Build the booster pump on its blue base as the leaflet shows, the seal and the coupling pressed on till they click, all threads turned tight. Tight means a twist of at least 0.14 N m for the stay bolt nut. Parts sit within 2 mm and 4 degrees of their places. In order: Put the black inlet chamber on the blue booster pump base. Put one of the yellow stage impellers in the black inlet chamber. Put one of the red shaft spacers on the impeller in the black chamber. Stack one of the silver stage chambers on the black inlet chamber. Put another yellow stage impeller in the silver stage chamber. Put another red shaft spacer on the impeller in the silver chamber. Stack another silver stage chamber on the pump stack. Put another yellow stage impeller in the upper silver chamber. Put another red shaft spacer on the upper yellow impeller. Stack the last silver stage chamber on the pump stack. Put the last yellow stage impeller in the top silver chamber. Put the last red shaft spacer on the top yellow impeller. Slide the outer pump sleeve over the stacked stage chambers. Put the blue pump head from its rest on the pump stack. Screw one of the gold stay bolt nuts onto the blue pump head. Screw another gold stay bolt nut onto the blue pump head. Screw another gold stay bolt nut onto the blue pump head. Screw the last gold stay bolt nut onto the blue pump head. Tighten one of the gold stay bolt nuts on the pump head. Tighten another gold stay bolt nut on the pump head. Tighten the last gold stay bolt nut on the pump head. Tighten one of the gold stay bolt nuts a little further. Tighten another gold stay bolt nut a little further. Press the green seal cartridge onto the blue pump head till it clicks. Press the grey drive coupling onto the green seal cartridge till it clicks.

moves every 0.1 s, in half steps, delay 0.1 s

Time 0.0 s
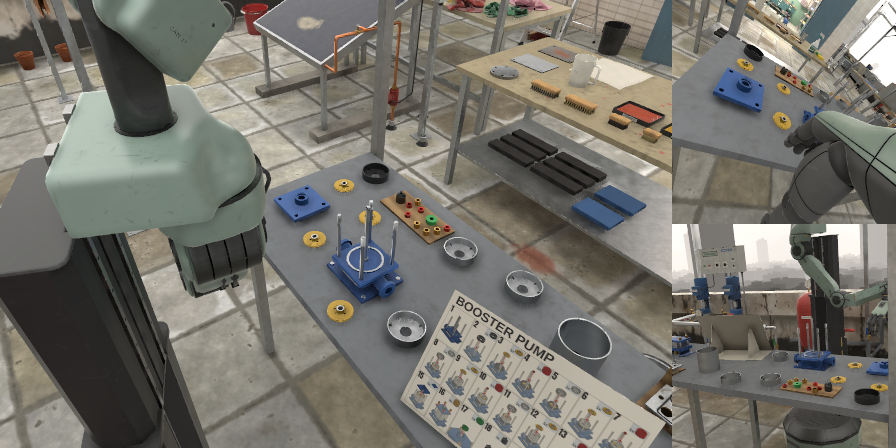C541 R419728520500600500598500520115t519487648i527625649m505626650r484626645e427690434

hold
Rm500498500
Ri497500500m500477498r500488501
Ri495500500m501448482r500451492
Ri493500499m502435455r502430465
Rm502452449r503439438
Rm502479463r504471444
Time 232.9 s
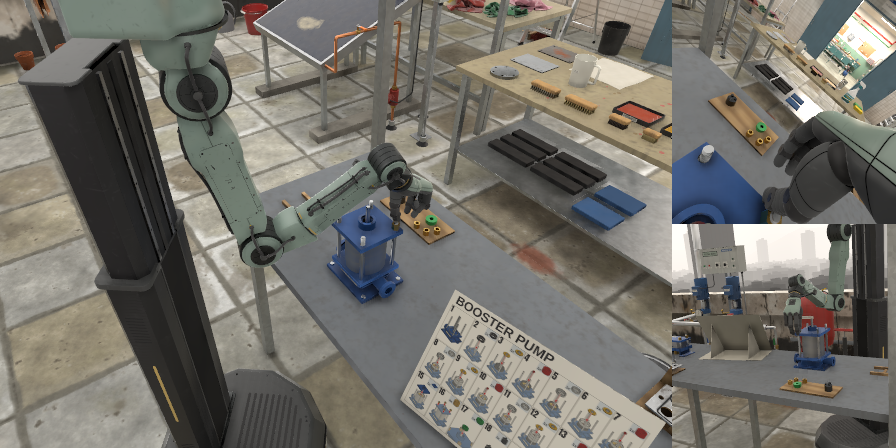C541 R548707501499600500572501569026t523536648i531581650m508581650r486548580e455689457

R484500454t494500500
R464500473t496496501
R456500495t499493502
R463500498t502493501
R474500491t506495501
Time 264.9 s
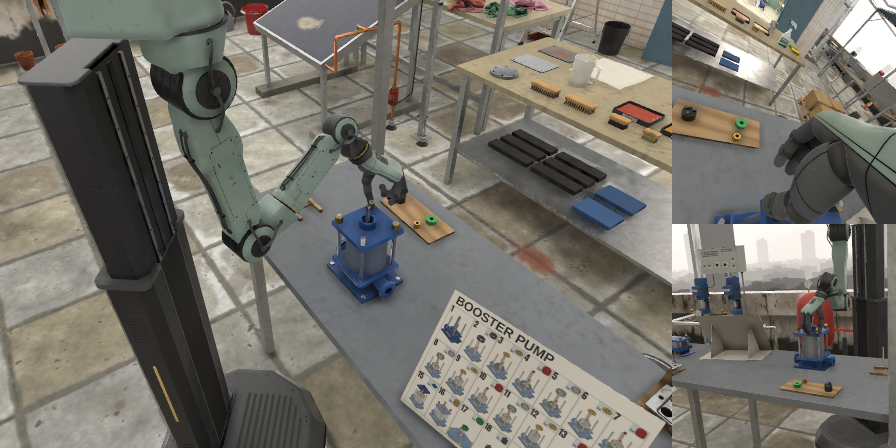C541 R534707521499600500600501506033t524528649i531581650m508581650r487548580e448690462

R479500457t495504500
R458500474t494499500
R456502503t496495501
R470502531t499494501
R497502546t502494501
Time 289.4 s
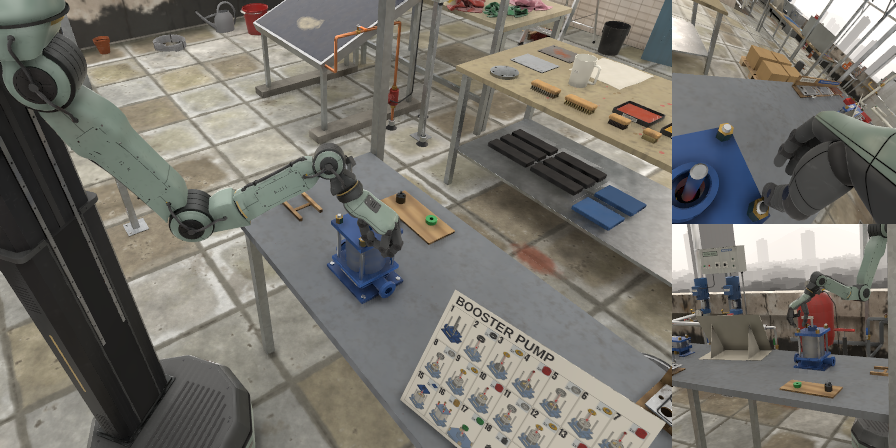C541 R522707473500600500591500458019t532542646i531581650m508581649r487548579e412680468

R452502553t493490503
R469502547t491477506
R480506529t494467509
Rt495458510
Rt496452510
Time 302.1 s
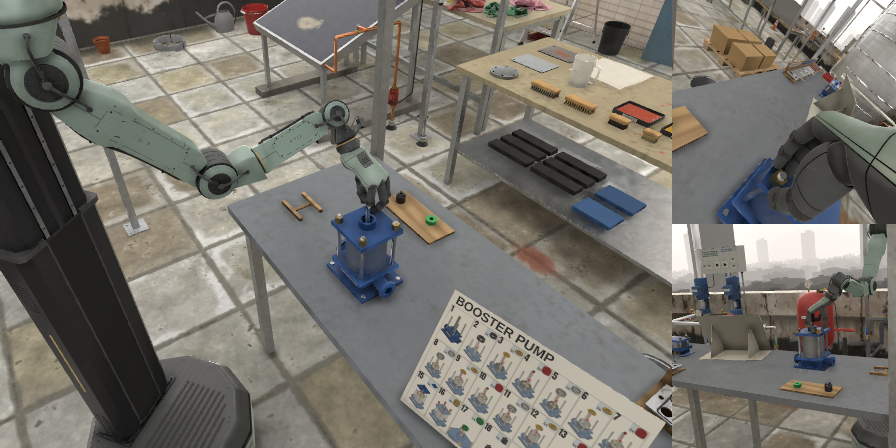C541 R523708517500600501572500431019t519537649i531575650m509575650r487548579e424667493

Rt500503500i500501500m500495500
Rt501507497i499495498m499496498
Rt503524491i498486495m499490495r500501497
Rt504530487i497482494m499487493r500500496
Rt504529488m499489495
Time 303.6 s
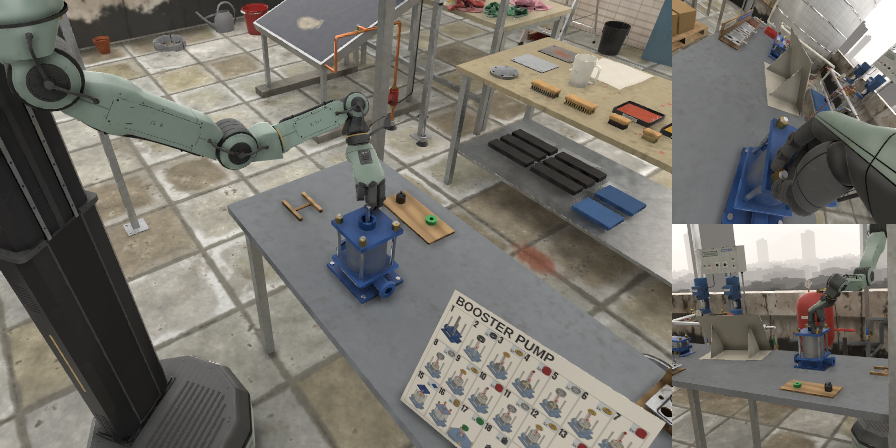C541 R523708518500600500526500404007t519544647i532572650m507568648r487550568e437652502

Rt502514495i498491497m500496498r500501500
Rt499500500i499500500m499500500r500499501
Ri500501500
Rt500500499m500501500
Ri500501500m500502500
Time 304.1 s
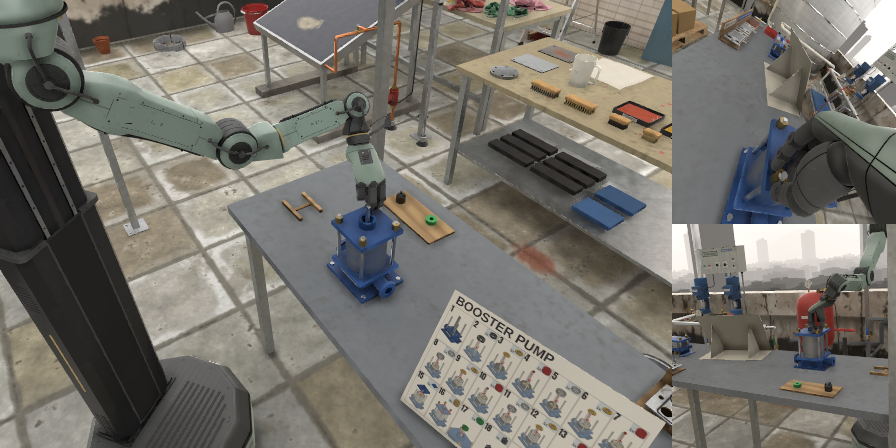C541 R523708518500600500526500404011t518541648i532573650m507568648r487550569e437652502

Rt500500499i500501500m500502500
Rt500497500i500505500m500506500
Rt501491501i499509500m501512501r500499505
Rt501490501i499507500m501511501r500499507
Rt501494501i499503500m501506501r500498508
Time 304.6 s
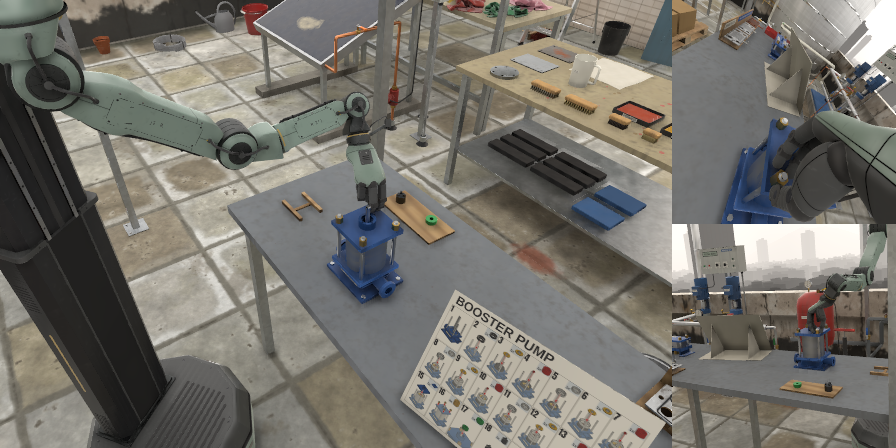C541 R523708518500600500526500404028t519533648i531581650m507580649r487549573e437652502

Rr500499506
Rt500501500r500500504
Rt500501500
hold
Rr500500501
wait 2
R498500498500476500500
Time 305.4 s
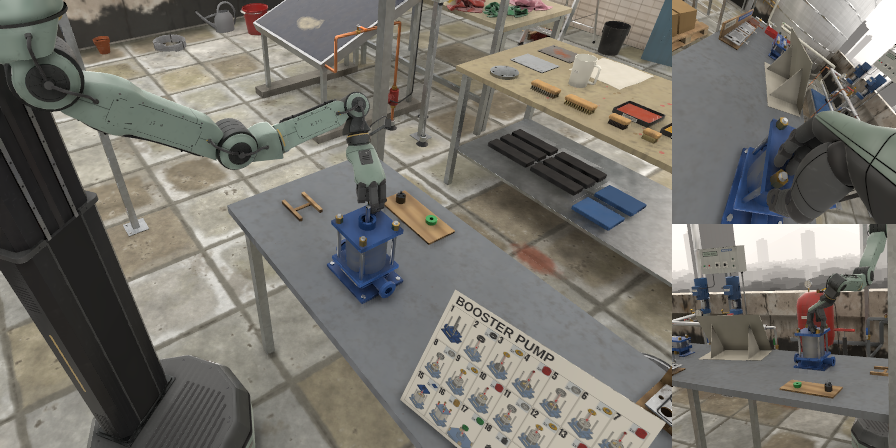C541 R523708518500600500527500404030t519532648i531581650m508581649r487549580e437652502

R498500498500450500500
R498498498500442498500
R498498498500436498500
R498500498500428500500
R500502498500424500500
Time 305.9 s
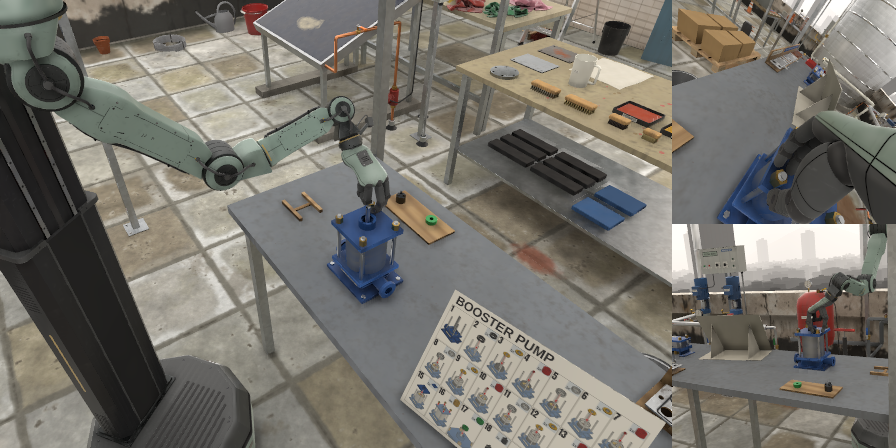C541 R522708518500600500570500429030t519532648i531581650m508581649r487549580e424668493

R502502498500426500500
R500500498502426500500
R500500498502428500500
R500500498502432500500
R500500498502432500500
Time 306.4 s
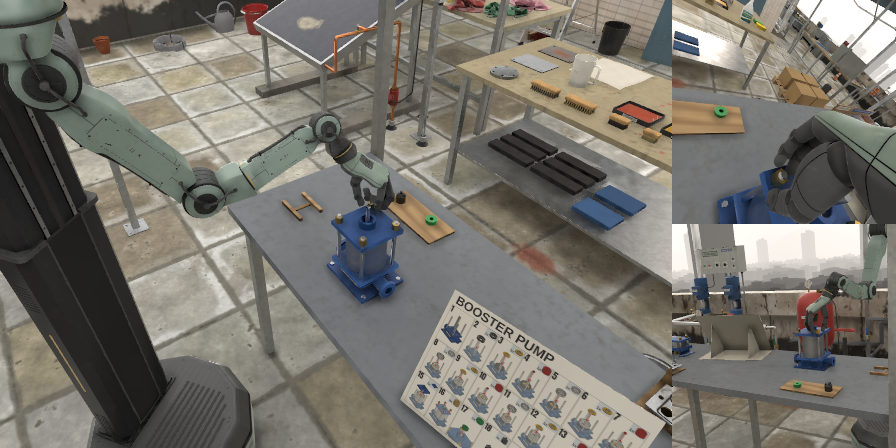C541 R522708517500600499600500492030t519532648i531581650m508581649r487549580e417676482

R500500498502432500500
R502500500502434500500
R502502500502434502500
R502500498502434502500
R502500498502434502500i500499500
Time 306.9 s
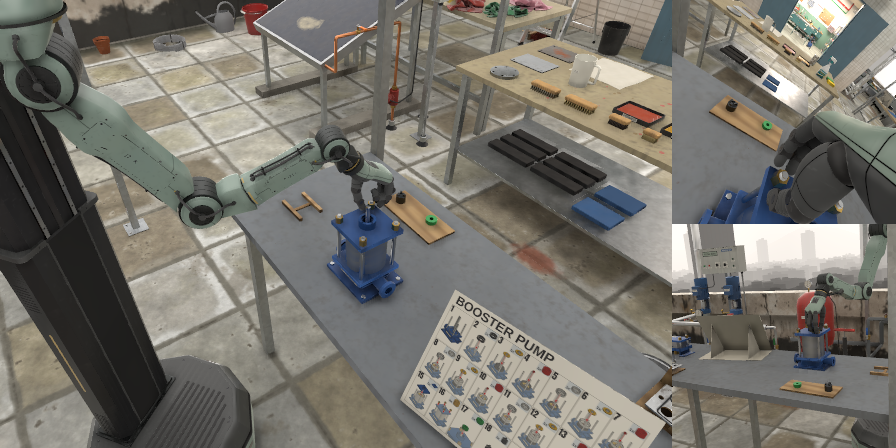C541 R523708517501600499580500559030t519532648i531581650m508581649r487549580e421675475

R502500500500452502500t500504500i500496500m500497500
Rt500507500i500492500m500493500
Rt500510500i500490500m500490500
R498500500502500500500t500504500i500495500m500496500
Rt500503500i499499500m500496500
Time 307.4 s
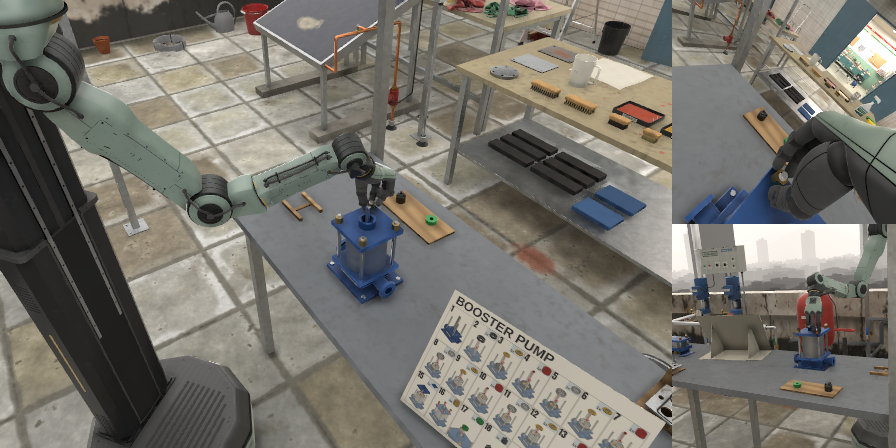C541 R523708517500600500566500575015t520539649i531573650m508574650r487549580e425672473

Ri499498499m500499499
R500500498t502519493i498488496m500490496r500500498
Rt504535484i497480492m499482491r500500496
Rt505538481i496479491m499480490
Rt503530487i496483493m499485493r500500496
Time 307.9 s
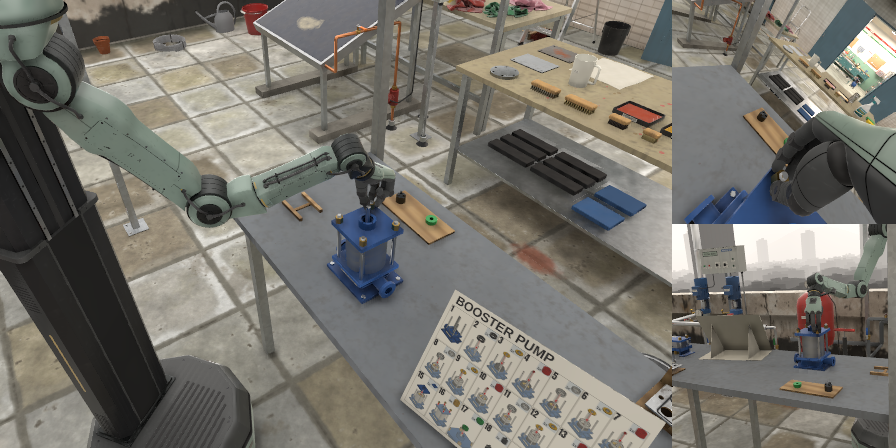C541 R523708517500600500566500575008t520544647i531570649m507571649r487549576e425673473

Rt503527489i496484494m500487494r500500497
Rt503526489i497484494r500500497
R500498500498522502500t503524490i497485495m500488495r500500497
R500498500498550502500t502522491i497486495m500489495r500501497
R498498500500564500500i497486495r500501497
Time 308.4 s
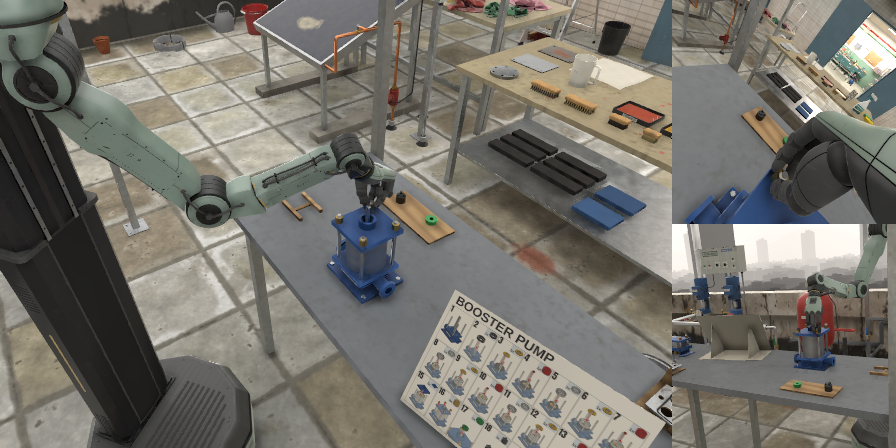C541 R523708517499600500579501562008t520543648i531571650m507571649r487549572e422674474

R498498500500568498500t502523491r500501497
R500498500500550500500t502525490i497484494m500488494r500501497
R500498500500520500500t503527489i497483494m500486494
Rt503523492i497485495m500488495r500502498
R500498498500500500500t503519494i497489496m500490496
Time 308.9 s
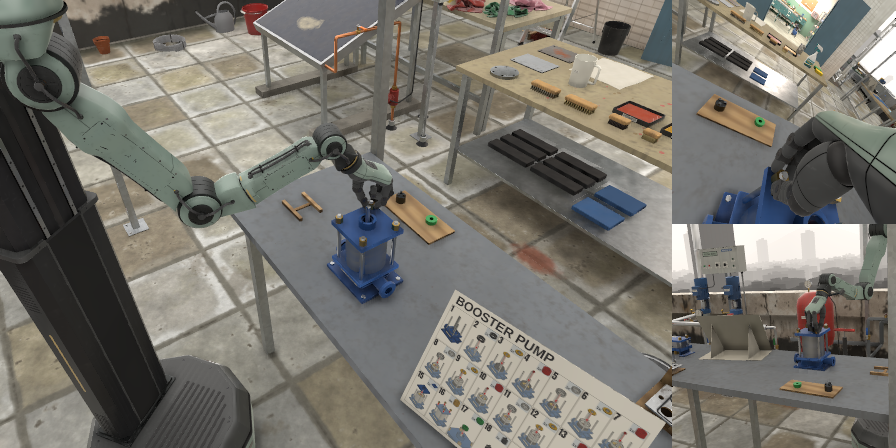C541 R523708517500600500595499531008t519543648i532569650m508571649r487551568e417677477

Rt502516495i497490497m499491497
Rt503517494
R500500500498518500500
R500500500500548502500t503516495m500492496
R500500498500548500500t503511497i497493497m500495497
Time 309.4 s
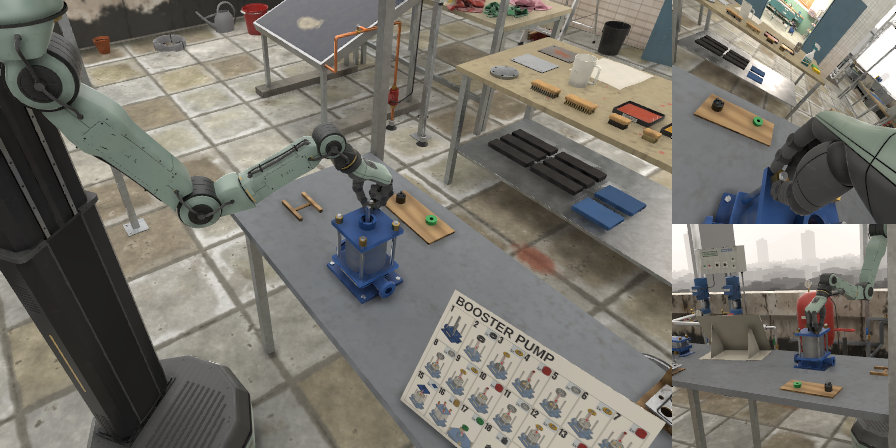C541 R522708517500600500598500520008t518543648i532569650m507570650r487552567e417677479

R500500498498524500500t503507498i497494498m500496498
Ri498495498
R499500496500500500500t504510497i498493498m500495498
Rt504514495i498491496m500493497
Rt503518494i497489496m500492497
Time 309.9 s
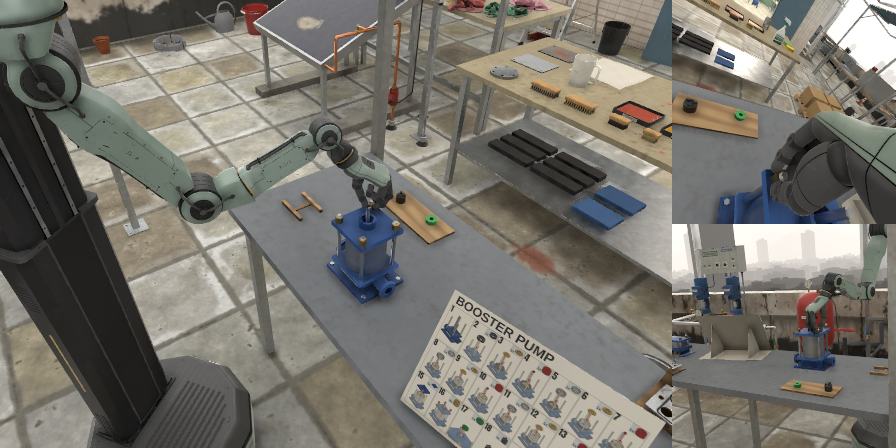C541 R523708517500600500600500503009t520542648i532570650m507570649r487552567e416677481

R500500500500516500500t502519494i497488496
R500500500500544500500t503521493i497486495m500491496
R500500500498562500500t503519493i497487495m500492496
R500500500498570502500t502514495i497490496m500494497
R500500500500554500500t502515495i497489496
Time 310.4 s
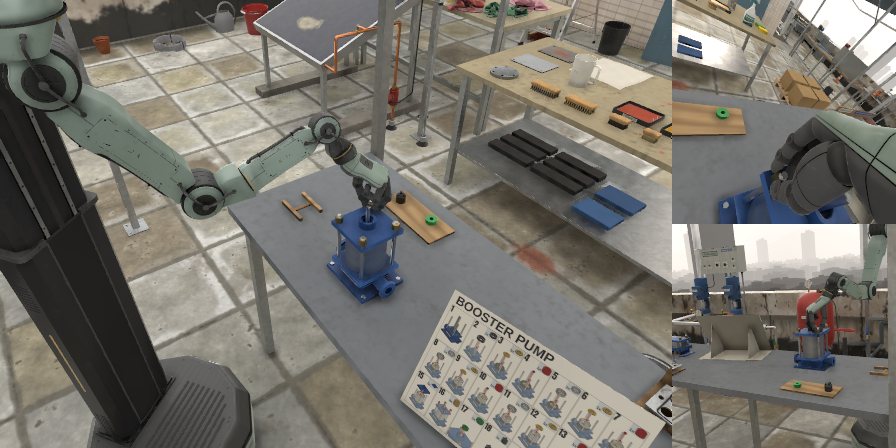C541 R523708518500600500595500468008t520543648i532570650m508570649r487552567e419673487

R500500498500524500500t503516495m500493497
R498498498500506500500t504519494i497488496m500492497
Rt504518494i497489496m500493497
Rt504519493i497488495m500492496
R500500498500512502500t503517494
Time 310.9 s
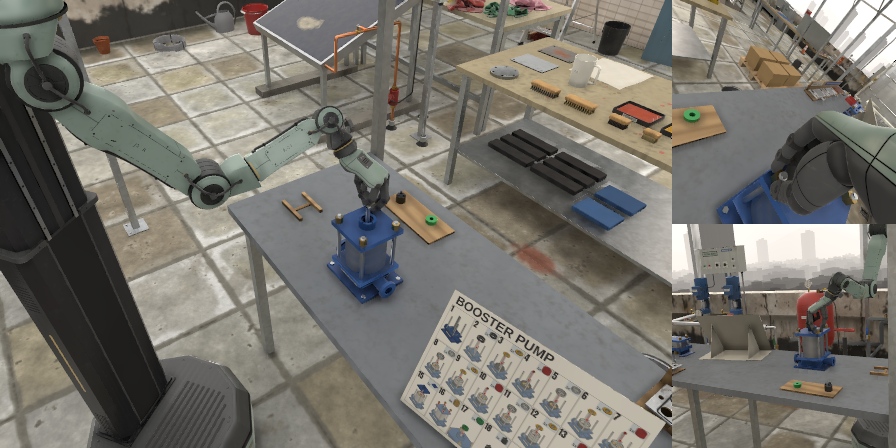C541 R523708518501600500587499451009t520543648i532570650m508570650r487552567e420672489

R500500498500534502500i497488496m500493497
R500500498500536500500m500492497
R500498498498518500500t504519493
hold
R497500497500502500500t505518494
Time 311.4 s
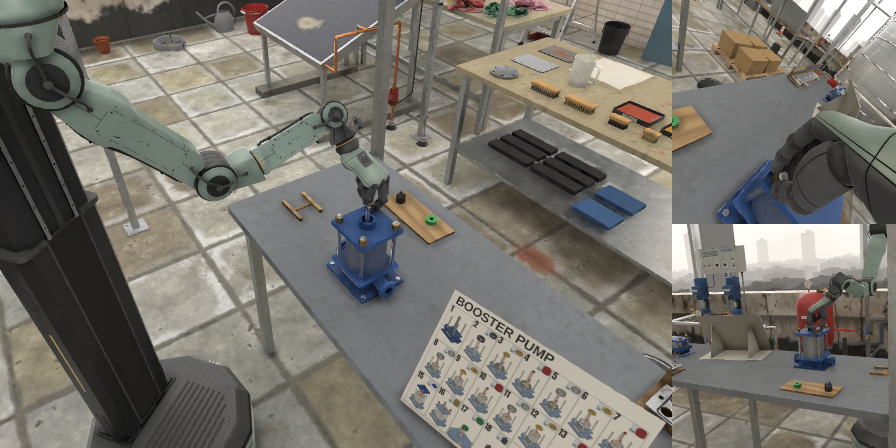C541 R523708518500600499575500434008t519542648i532569650m508571650r487552567e423668493

Rt505516495
Ri497489496m500493497
Rt502509498i498494498m500496498
Rt500501500i500499500m500499500
Rt500499500i500501500m500501500
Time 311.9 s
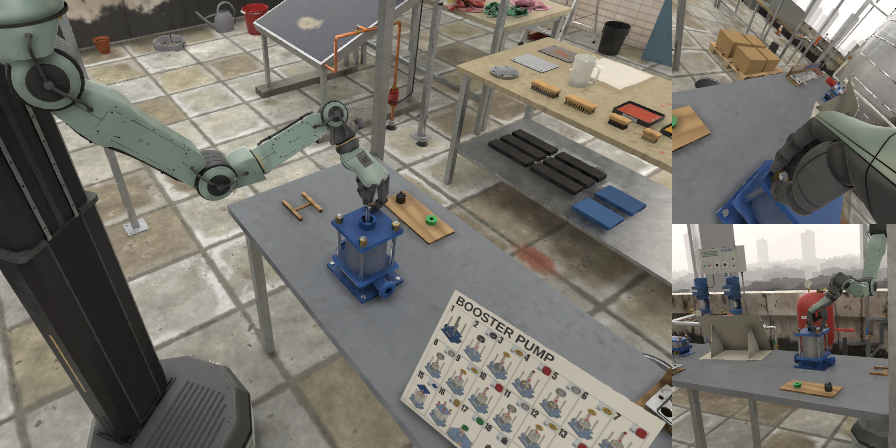C541 R523708518501600500575499434009t519542648i532569650m508571650r487552567e423668493

hold
Ri499501500m500501500
Rt501500500m500501500
Rt500496499i499503499m500504500
Rt500491500i499509499m500508500r500498505
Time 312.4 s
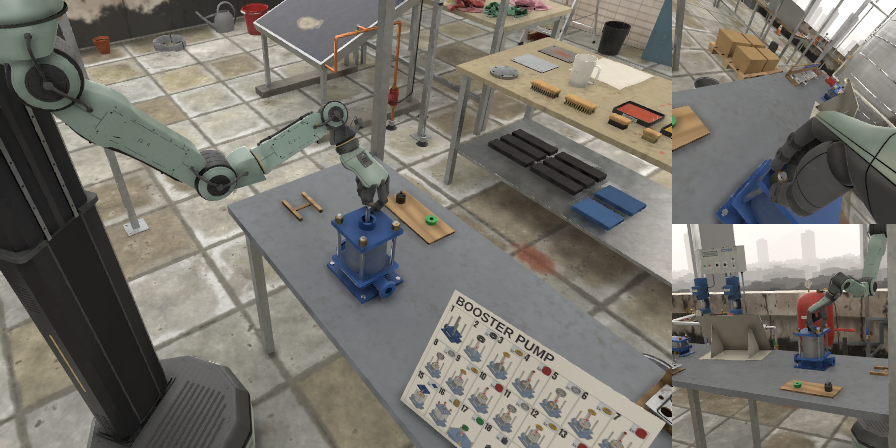C541 R523708517500600500575499434015t519539648i532574651m508573650r487552567e423668493

R500500500t501490500i499510498r500496508
Rt501495500i499507499m500505500r500497509
Ri499501500r500499507
Rt500501500r500500505
Ri500498501
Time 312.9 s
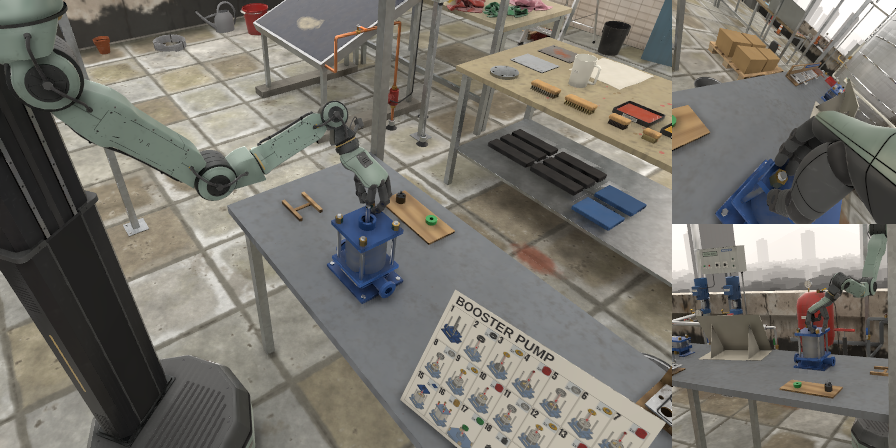C541 R523708517500600500575500434031t520531648i530582650m508581650r487548578e423668493

hold
Rr500500501
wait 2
R500500500502472500500
R500500500502450500500i500497500m500498500
R500500498500464500500t500504500i500494500m500495500
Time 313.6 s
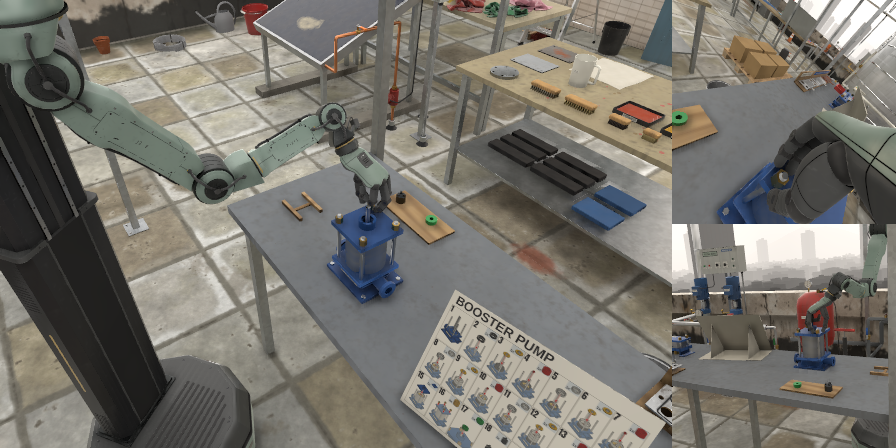C541 R523708518500600500586500449030t520532648i531580650m508580650r487548580e420671490

R500498498t500508500i500494500m500491500
Rt500510501i500494500m500495500
Rt500505501i500494500m500495500
Rt500503500i500499500m500499500
Rt500506498i499496499m500496499
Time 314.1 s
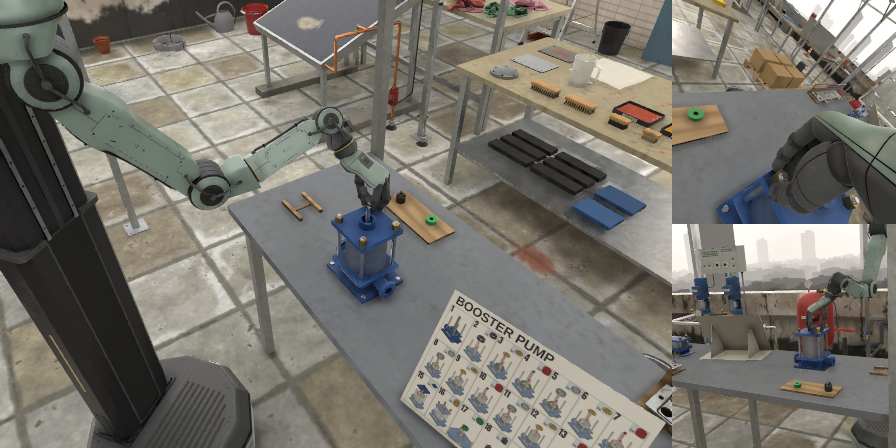C541 R523708518500600500589500454014t520540649i531573651m508573650r487548580e420672489

Rt502521492i498490496m500490495r500500497
Rt503531487i497483494m499485493r500500496
Rt502524491i498486495m499489495
R500498500500504500500t502521493i498488496m500490496r500500496
R502498500500530500500m500492496
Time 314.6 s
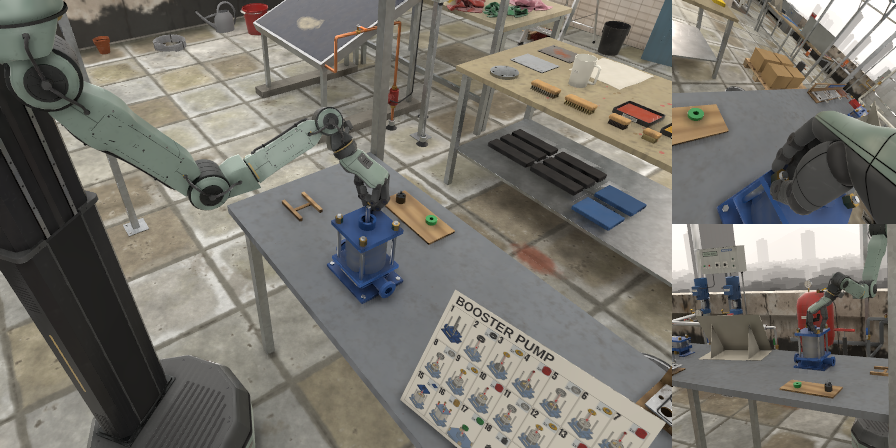C541 R522708518500600500588500453009t520543648i531571650m507570649r487548575e420672489

R502498500500556500500t502519493r500500497
R502498500500568500500t503518493i498490496m500492496r500501497
R500498500500566502500t504517494i498492497m500493497r500501497
R500498498500540502500t505516495r500501497
Rr500501497
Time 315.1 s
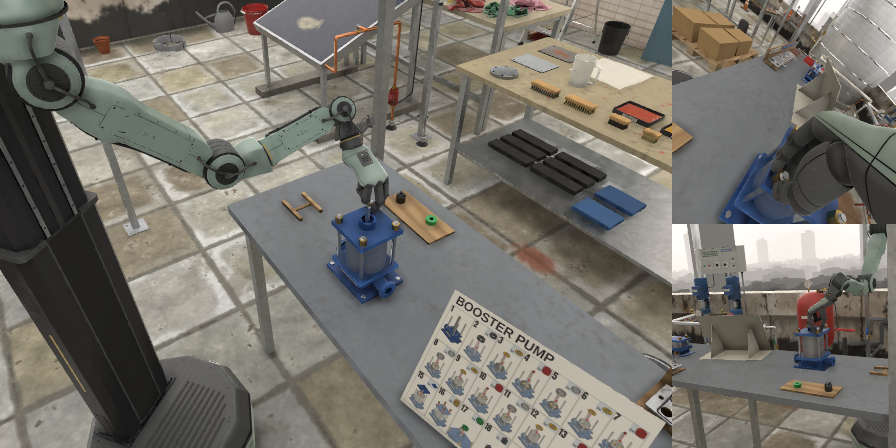C541 R523708518500600500553501415009t516543648i532570650m508572649r487550570e429661498

R497498497500502500500t508519493i497491497m500490496
Rt508522492i497489496m499489495r500501498
Rt507520493i497491497m499491496r500501499
Rt502507498i499496499m500496499
Rt500499500i501500500m501501500r500499501
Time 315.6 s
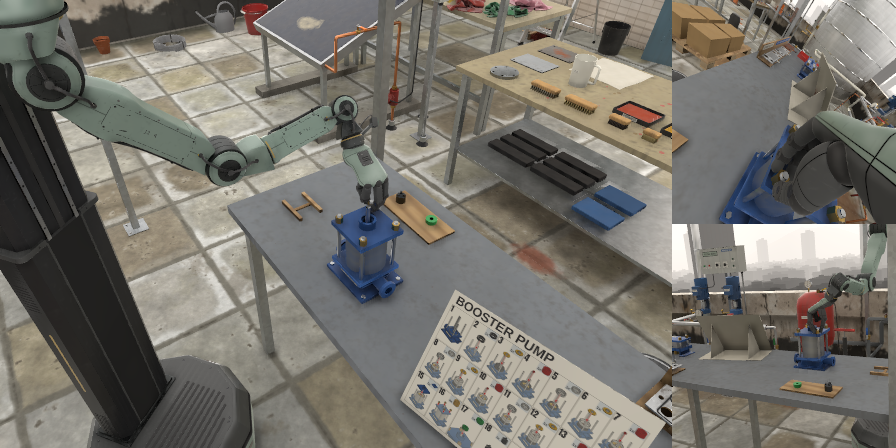C541 R523708518500600500552500415010t516542648i532571650m508571649r487551568e430661498

Ri500501500r500499501
Rt500499500m500501500
Ri499501500m500502500
Rt500498500i500502499m500503500
Rt501493500i500506499m500507500r500499503
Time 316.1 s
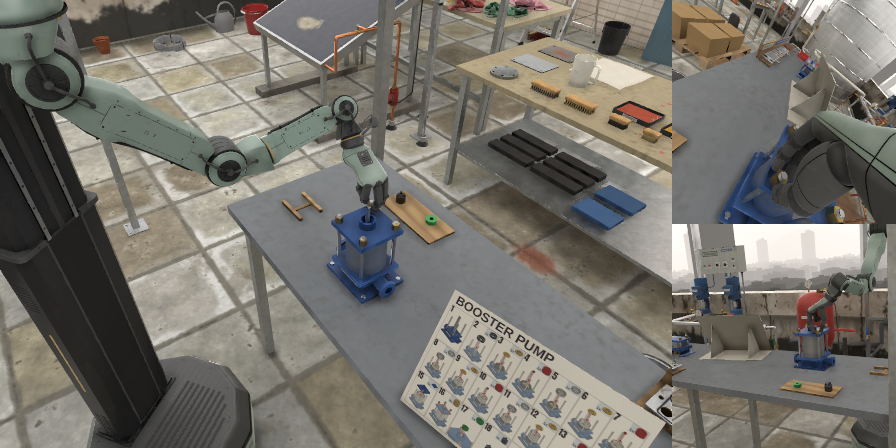C541 R523708518500600500552500415015t516540648i532574650m508574649r487550569e430661498

Rt502490500i499509499m500507500r500499506
Rt503493500i499507500r500499507
Ri499503500r500499507
Ri500500501r500500505
hold
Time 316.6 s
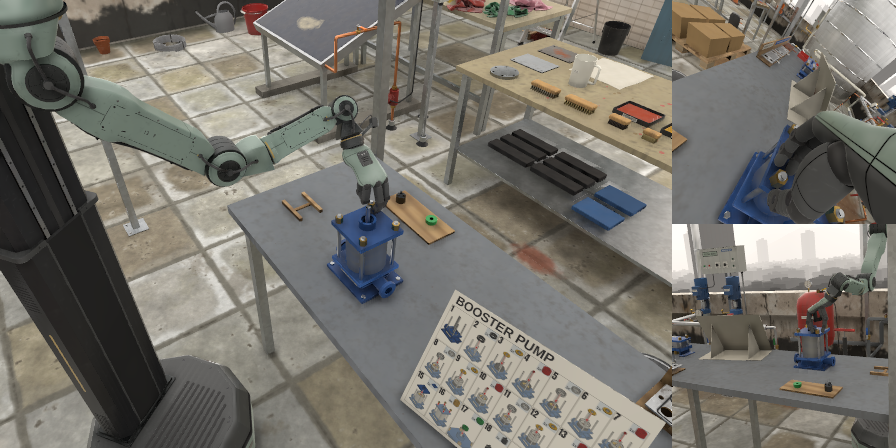C541 R523708518500600500553500415031t519531648i531581649m508581649r487548578e429661498

Rr500500502
hold
hold
R500500500500474500500
R500500500500450498500i500498500m500499501
R498498498500464498500t500504501i500494500m500496501
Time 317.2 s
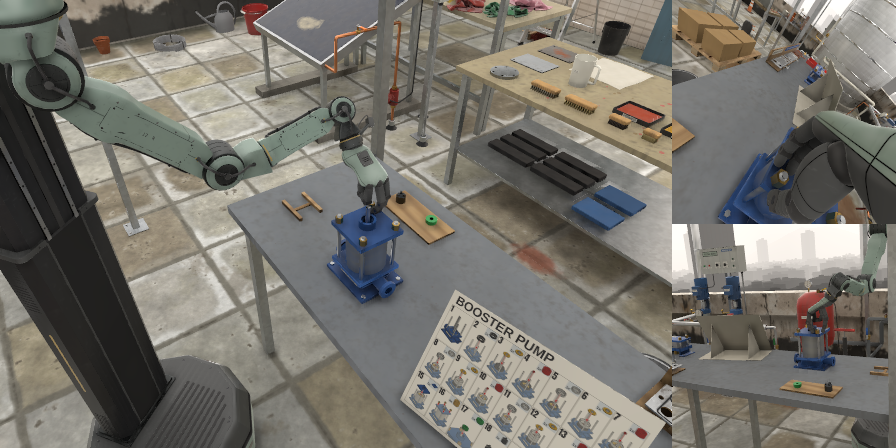C541 R523708518500600500568500427031t519531648i531581650m508581650r487548580e425666495

R498498498500488500500t500508500i500491500m500492500
Rt500511501i500494500m500494500
Rt500505500m500494500
Rt500504500i499500500m500495500
Rt501507497i499495498m500496498
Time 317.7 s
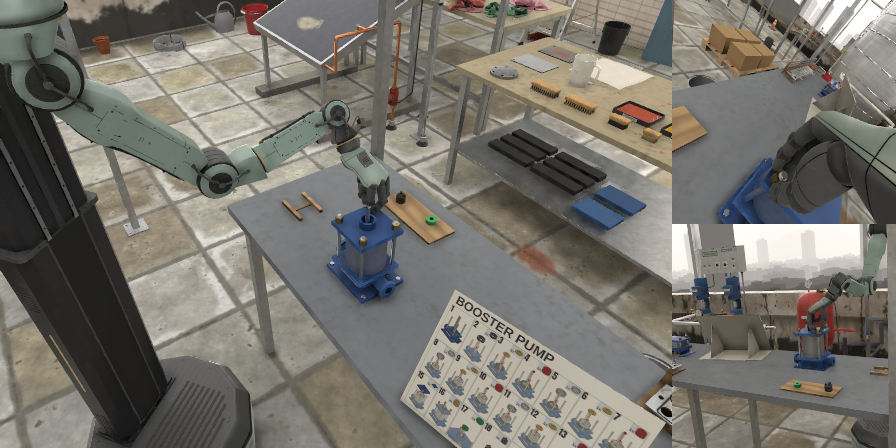C541 R523708518500600500572500430015t519540649i531574650m508573651r487548580e424667494

Rt502522492i498487496m499490495r500500497
Rt504533486i497481493m499485492r500500496
Rt503526490i497484495m499489495
R500498500500504500500r500500496
R502498500500530500500i497486495
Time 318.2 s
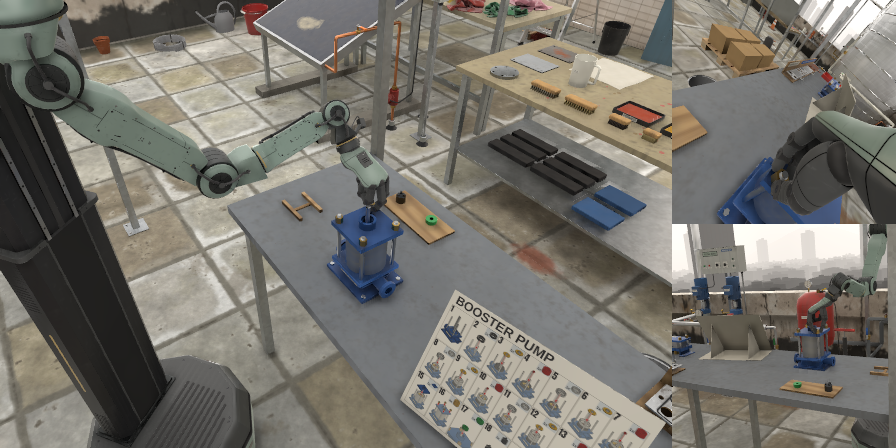C541 R523708518500600500571500429008t519543648i531572650m507570649r487548575e425667494

R502498500500556500500t503523491m500491496r500500497
R500498500500564500500t504521492i498488495m501492496r500501497
R500498500500562500500t506520493i498489496m501493497r500501497
R500498498500542500500t507518494r500501497
R498498498500518500500t509517494i497491497r500501497
